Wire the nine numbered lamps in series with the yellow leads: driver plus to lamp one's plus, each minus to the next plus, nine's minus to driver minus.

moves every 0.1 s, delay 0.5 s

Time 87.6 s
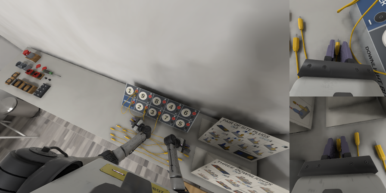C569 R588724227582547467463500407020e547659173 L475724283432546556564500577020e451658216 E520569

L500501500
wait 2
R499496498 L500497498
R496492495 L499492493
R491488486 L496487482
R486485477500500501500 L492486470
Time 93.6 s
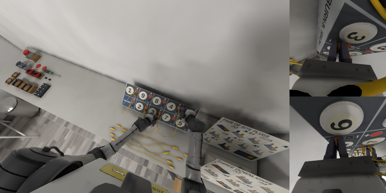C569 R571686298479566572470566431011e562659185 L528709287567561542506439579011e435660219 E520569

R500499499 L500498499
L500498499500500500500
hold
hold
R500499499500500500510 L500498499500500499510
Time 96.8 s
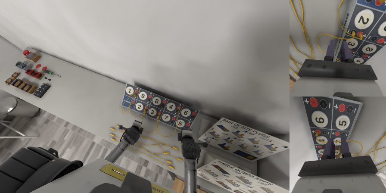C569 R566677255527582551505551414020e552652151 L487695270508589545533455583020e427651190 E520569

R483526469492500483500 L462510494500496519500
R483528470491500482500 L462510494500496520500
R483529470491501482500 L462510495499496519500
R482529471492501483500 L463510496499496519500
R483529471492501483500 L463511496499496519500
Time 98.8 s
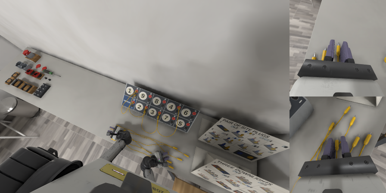C569 R545718216586547521524500403020e524646144 L431718262419547534538500592020e423653195 E520569

R503504506500504500500 L501502502
R503508508500505500500 L501504503
R502511506500504500500 L501506503
R501511503 L501509502
R501508500 L501511501
R501504500 L501511500
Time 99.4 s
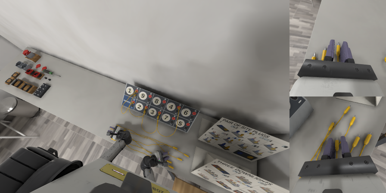C569 R546719217586547519522500402020e524647146 L432718263419547534538500592020e423653195 E520569

L500509500
L500506500
hold
R500500500500500500480 L500501500500500500475
R500500500
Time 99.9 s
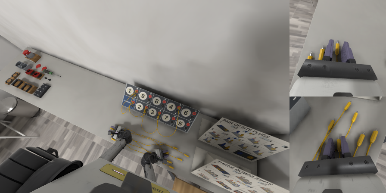C569 R547723219587547516518500402020e523649151 L432723264419547534538500592025e425654198 E520569

hold
hold
hold
hold
hold
hold
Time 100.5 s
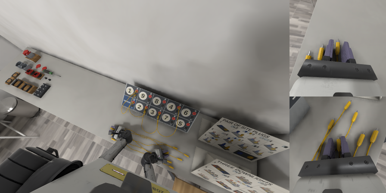C569 R547723219587547516518500402014e523649151 L432724264418547534538500592019e426654199 E520569

R499495500500500501500 L501496500500501499500
R499489501500499502500 L503489500500501497500
R502478504499496506500 L511480499499502494500
R508470509498493509500 L520473500499503490500
R518465515498491511500 L533472503499505487500
R525464520498491512500e521495482 L542473506500505485500
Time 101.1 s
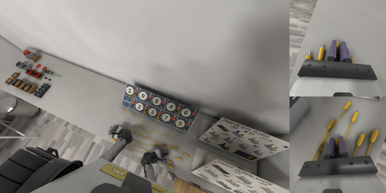C569 R546722219587547516518500402011e523649150 L432724264419547534538500592011e426654198 E520569

R529463524498491513500 L548475507499505484500
R530464525498490513500 L549475507499505484500
R530465526498490513500 L549475507499506485500
R531466527497490513500 L549476507500506485500
R532468529497490513500 L549476507500505484500
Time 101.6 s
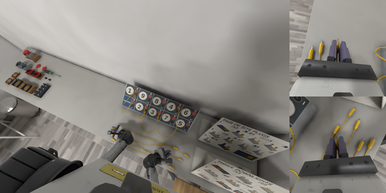C569 R552707224575561524529501404011e528644140 L445711265431562538544493590011e425652192 E520569

R533470530498490513500 L549476506499505484500
R532472530498490514500 L549476507499506484500
R532473531497490514500 L550478508499506484500
R531474531497491513500 L550479509499505484500e518506516
R529478529498491513500 L549480510499505484500e514508523
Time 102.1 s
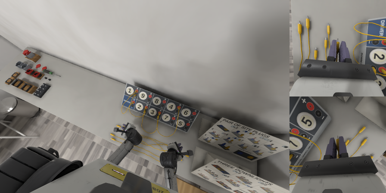C569 R568689238554578532545506411011e545648142 L470698268455579542548481586011e434652191 E520569

R522492526498490514500 L548481510499506484500e510509528
R514508521497489515500 L549482509499506484500e512508528
R505525516497489515500 L549481509499505484500e517506525
R499535513498490515500 L549481509499505484500e516505528
R497538510498491513500 L549480509499506484500e512506535
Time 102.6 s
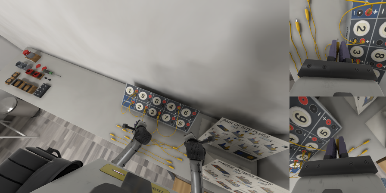C569 R585675254528589536557514419011e570652157 L496686272484588544549469581011e444654197 E520569

R498534511498493511500 L548480509499506484500e512504536
R500528511499495507500 L549480510499506484500e514502535
R502520510 L549482509498505484500e515500532
R502513507499499501500 L545491509499505484500e511500529
R501507505 L541502510499506483500e503501529
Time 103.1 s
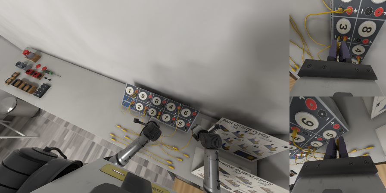C569 R588686262500594534566526429011e579652166 L520677276511590543547457577011e452658212 E520569

L536516511499506483500e498501524
L532526513499505484500
L527531513499505486500
R501500500 L523530513499504488500
L516524512500503491500
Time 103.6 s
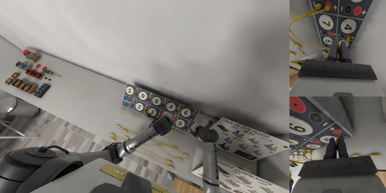C569 R589697267489594532568530433011e580653172 L544670281540583539541446574011e458658228 E520569

L510520511500501495500
L505514509
L502508506
L501503503
hold
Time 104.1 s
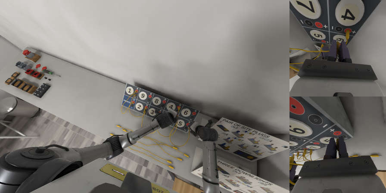C569 R589697267489594531568530433011e580653172 L560683288563570532532438572011e458658237 E520569

L500500501
hold
hold
hold
R500502501 L500502502
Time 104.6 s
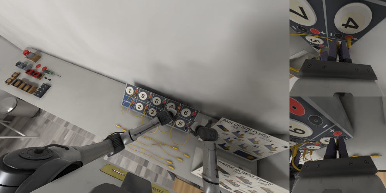C569 R589697267489594531568530433011e580653172 L562687290564569532531438572011e459657239 E520569

R500504503 L500504504501500499500
R500505504 L501506506
R501505505 L501507505
R501504503 L501504503
hold
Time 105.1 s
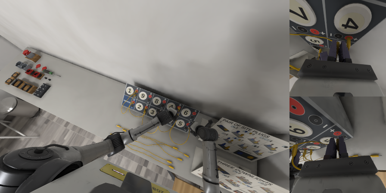C569 R589698267489594531568530433011e580653172 L562687291564569532531438572011e459657239 E520569

hold
R500500500
R499497498
R499497498501500500500
R501498500501500500500
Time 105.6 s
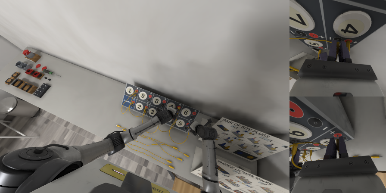C569 R589699268488594531568530433011e580653174 L562689293565568533531436571011e459657240 E520569

R502502503
R502504505
R501504504
hold
hold
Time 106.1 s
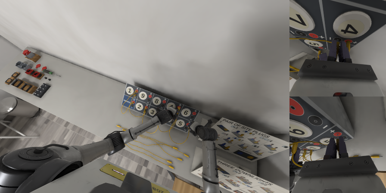C569 R589698268489594532568531433011e580653172 L562689293565568533531437571011e459657240 E520569

R501504504501500499500 L501505504500500501500
R503508507e495503506 L502509507
R504509508501501499500 L502510508501499501500
R504509508 L502510508501499502500
hold
L500507507500499502500
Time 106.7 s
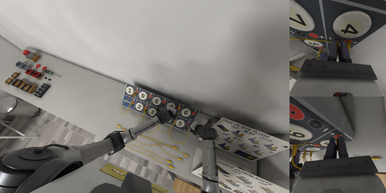C569 R589700269490594532568530433011e580653174 L562690293565568533531437571011e459657241 E520569

hold
hold
hold
R502502503 L500503504500499502500
R500499500501500499500 L499500501500500501500
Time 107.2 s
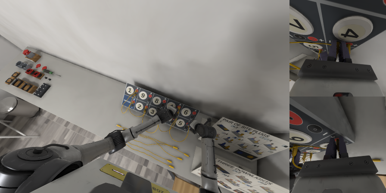C569 R590702271489594532567531433011e580653176 L563692294565568533531436571011e460656242 E520569

L499499500
R500499500500500500500
hold
hold
hold
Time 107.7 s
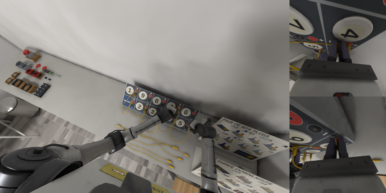C569 R590702270489594532567531433011e579654175 L563691294565568533531436571011e460657242 E520569

hold
R500499500500500500510 L499499500500500500510
R500499500500500500509 L499499500500500500509
hold
hold
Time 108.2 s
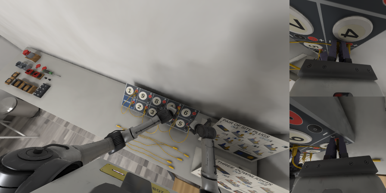C569 R590702270490594532568531433011e579653175 L563692294565568533531436571011e460657242 E520569

hold
hold
hold
hold
R501494498 L496496498
R501486495 L490490495
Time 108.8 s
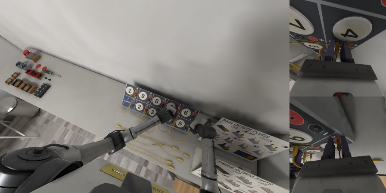C569 R590701270490594532568531433020e580653175 L563691294565568533531436571020e460657242 E520569

R503474490500502498500 L481481491500499502500
R503466487500504496500e503496487 L474473487500498505500
R504461486500507493500e499498487 L470468484500497510500
R504462487500511490500e496499490 L468468483501495515500e495502481
R505464487499514488500e494500492 L467474484501494517500e499501482
R504470484499514487503e491501493 L466482482501494518500
R500483479499514487500 L463496480501494519500
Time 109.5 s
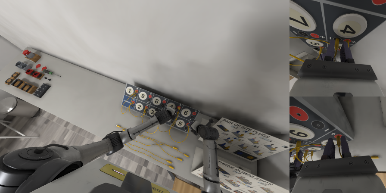C569 R591692267493594533567529431020e581652171 L556684291562570534532437571020e454658238 E520569

R497497474499515487500 L460508478501493520500
R495510469499515487500 L459517477501493520500
R495517467499515487500 L458519477501493520500
R494520465499514486500e467497470 L458520477502494519500
R494521465499514486500 L457519477502494519500
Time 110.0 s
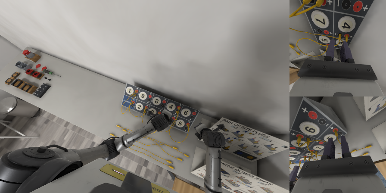C569 R593676260517593531556517419020e578652165 L540672283540583539541446573020e451659229 E520569

R493521465500514487500 L457519477501493520500
R494520466500515487500 L458518477501493520500e485498480
R495521467499515486500 L460519477501493519500e490495467
R494524468499515486500 L458520477501493519500e495491454
R494526469499514487500 L459522479501493519500e500487449
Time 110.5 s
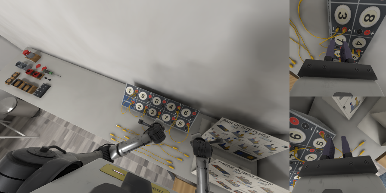C569 R590682243546586521535505406023e563651151 L519681271505589544549459577020e442660220 E520569

R495526470499514487500 L460523480501494519500e502486454
R495526471499514487500 L460524481501494519500e503486462
R494527472499515487500 L460524481501494519500e502489472
R495529478499515487500 L460524482501494519500e500492482
R498531487500514487500 L462523483502494519500e504492484
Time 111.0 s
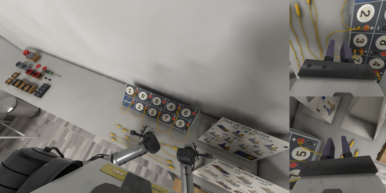C569 R587695224570571503506498400023e547648142 L494692258465583544550477583020e437656202 E520569

R500529498500511490500 L467525485502494518500e507495491
R502525502500507493500 L473527487501494518500
R502516503500504497500 L482527493501495515500
R501508502 L490524498500496510500
R501503501 L496517500500497505500
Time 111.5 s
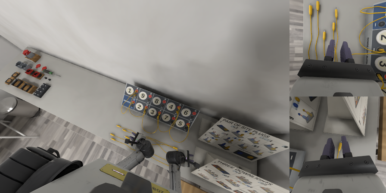C569 R585708212583554484482498402023e536650147 L476703249438567541547490588020e438651188 E520569

L498509501500499502500
hold
hold
L500500499
hold
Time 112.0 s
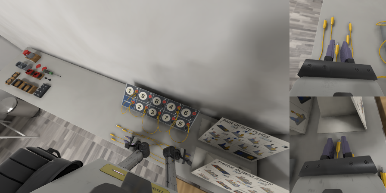C569 R585718213585547476473500404023e535653155 L465717245420548535540500592020e443652192 E520569

R500501500 L500501500
R501504501 L500503502500501500500
R501507503500499500500 L500507504500502500500
R501511503 L501511505500503500500
R501514502 L501514504
R501512501 L501512502500501500500
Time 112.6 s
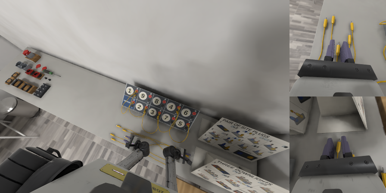C569 R585718213585547476473500404023e536653155 L465718245419547535540500592020e443653192 E520569

R500508501 L500508501
L500504500
hold
R500501500
R500501500500500500477 L500501500500500500480
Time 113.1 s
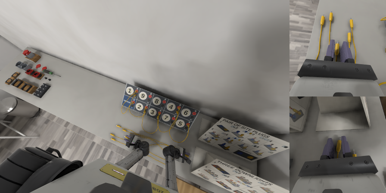C569 R586723214585547477474500404023e537654158 L465723247420547538543500590020e444654196 E520569

hold
hold
hold
hold
hold
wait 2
